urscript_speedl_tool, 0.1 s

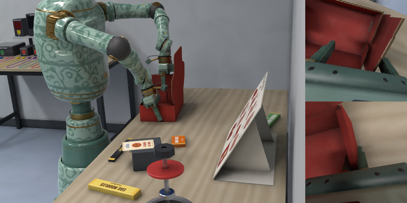R -10 665 1783, 32 94 -7, -23 1 -97, 9. L 28 579 1996, -2 100 -9, 21 10 97, 100. Base. Camera 686, -2 31 95, 100 7 0

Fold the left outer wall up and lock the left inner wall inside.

speedl(in_tool([0.000, 0.000, 0.000, 0.00, 0.00, 0.00]), a=5) # right
rq_move(239) # right
speedl(in_tool([0.073, -0.063, -0.006, -0.13, 0.02, 1.32]), a=5) # left
rq_move(24) # left
set_base([0.000, 0.000, 0.00])
